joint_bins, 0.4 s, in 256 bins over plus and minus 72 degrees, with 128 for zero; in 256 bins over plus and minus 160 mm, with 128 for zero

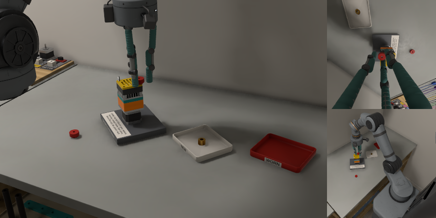R joints 26 -23 33 98 -16 57 -111, 584 -90 142, -1 0 -100, -100 -6 1, 31. Torso joints 816. Base. Camera -217 -584 535, 78 42 -46, 46 -89 -3

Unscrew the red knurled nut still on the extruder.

119 141 126 132 129 125 214 62 128 128 128 128
